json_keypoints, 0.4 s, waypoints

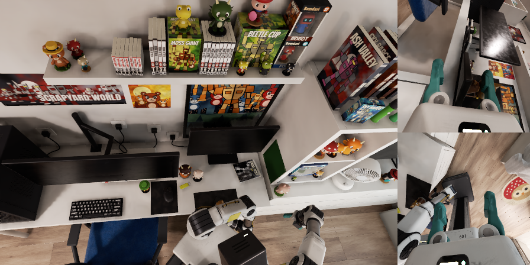R 385 -179 304, 0 0 -100, 0 -100 0, 72. L 228 121 6, -29 96 0, 1 0 100, 72. Camera -142 179 1474, 44 25 -86, 63 -77 10
{"right": {"points": [385.6, -179.3, 424.0, 385.3, -133.2, 304.0, 385.3, -225.2, 303.9]}, "left": {"points": [262.5, 6.2, 5.8, 227.9, 120.9, 52.2, 227.2, 121.1, -39.5]}}

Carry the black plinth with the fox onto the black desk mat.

{"right": {"points": [385.5, -179.2, 423.9, 385.3, -133.1, 304.0, 385.3, -225.1, 303.9]}, "left": {"points": [233.7, -14.8, 28.3, 197.9, 102.0, 68.3, 199.7, 97.8, -23.5]}}
